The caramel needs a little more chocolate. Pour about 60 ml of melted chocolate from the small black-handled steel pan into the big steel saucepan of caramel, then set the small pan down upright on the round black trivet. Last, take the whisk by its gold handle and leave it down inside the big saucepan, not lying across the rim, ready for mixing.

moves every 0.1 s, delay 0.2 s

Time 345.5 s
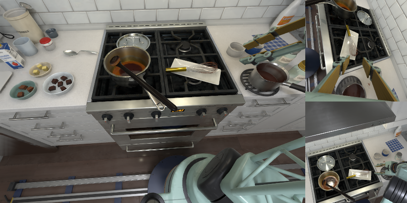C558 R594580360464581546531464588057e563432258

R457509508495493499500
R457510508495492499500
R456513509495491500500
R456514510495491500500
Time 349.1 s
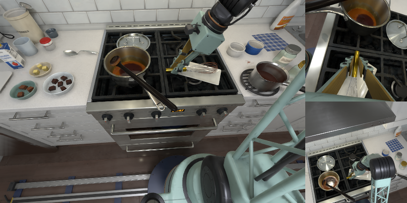C558 R531613374462592511495486599021e558439296

hold
hold
R500493500
R500484500
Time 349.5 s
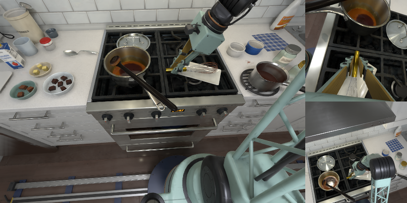C558 R531613374462592511495486599020e558439296

R500473499
R500468500
R500470500
R500479500
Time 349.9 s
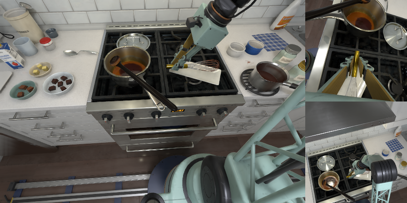C558 R531605373462592511495486599020e557437290

R499490501
hold
R500500501
hold
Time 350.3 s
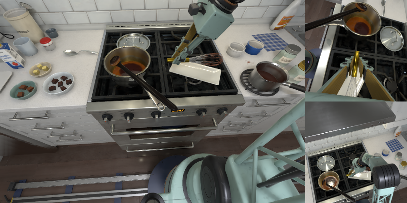C558 R531597374462592511495486599020e556435282

R500499500
R496495504501502501500
R492488510502505502500
R485479519504509505500
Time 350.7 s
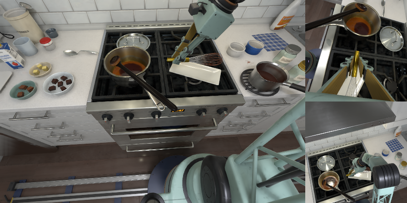C558 R531597374461592511495486599020e557435282

R479470526506512508500
R475465531507514510500
R473463532507515510500
R469466531505514510500
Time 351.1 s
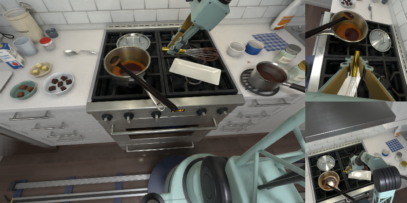C558 R524587382458588521510482598020e556434278

R464470529502514511500
R458477528497513511500
R453480525493512511500
R451483524491512510500
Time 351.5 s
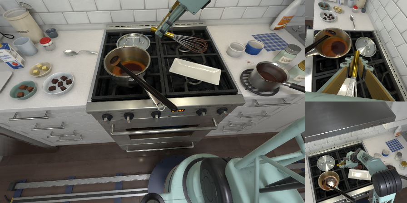C558 R510574395453582532532482593020e554434273

R450483523490512510500
R450483523490511511500
R451484523490511512500
R453486520492511515500
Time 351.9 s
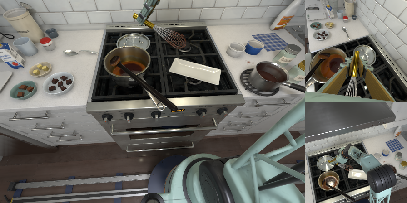C558 R490567405450581529550500587020e550435280

R454488516493511517500
R457491510495511521500
R460494506496510522500
R468500502498509522500
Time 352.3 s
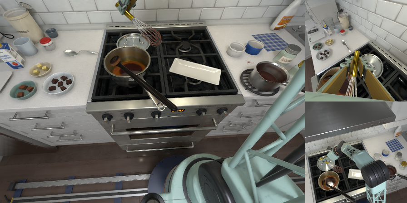C558 R471562412440575528561521577020e545437290

R477508499500507519500
R491518494503505514500
R502526489504502509500
R508532486505501506500
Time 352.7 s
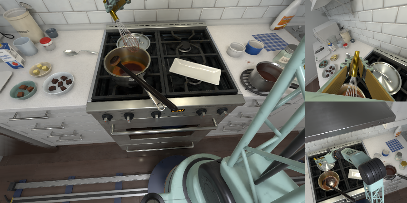C558 R458563413426557534561539569020e543439295

R509534486505500505500
R508532485
R506528486
R502522486498499498500
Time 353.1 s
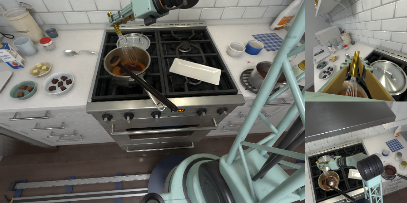C558 R462576407421547540559539571020e543441303

R500517487496499497500
R498515487494499496500
R498515487494499495500
R498514488495499496500
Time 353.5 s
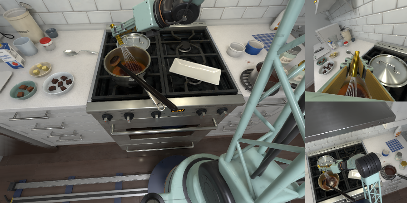C558 R462585402422549538559540570020e542443308

R499512489495500496500
R499509492496500497500
R499506494
R500503497499500499500
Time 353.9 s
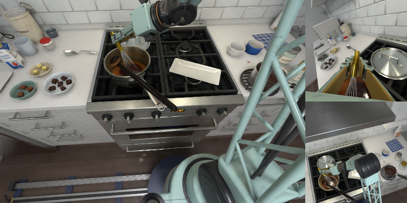C558 R462590397424556534561542567020e540443307

R500501499
hold
hold
hold
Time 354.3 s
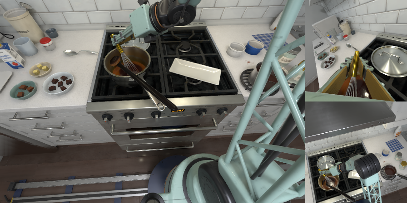C558 R462591396425557534562542567020e540443307

R500500500500500500528
hold
hold
hold
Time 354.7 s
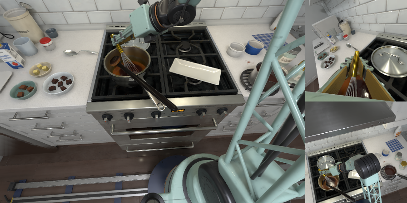C558 R462591396425557534562542567021e540443307

hold
hold
hold
hold
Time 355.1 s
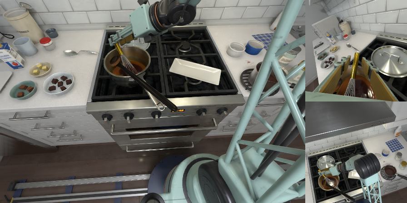C558 R462591396425557534562542567048e540443307

hold
hold
hold
hold
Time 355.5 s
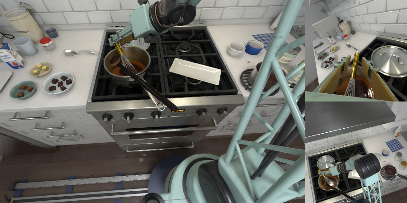C558 R462591396425557534562542567048e540443307

R500499500500500500540
R504495499500500500540
R509489498500500500540
R518481496
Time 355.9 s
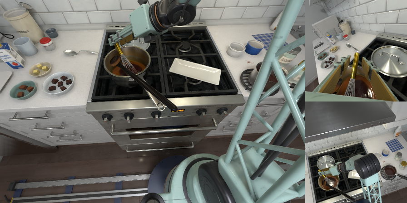C558 R462591396425557534562542567056e540443307

R524474494
R530470490
R532470488
R535472485
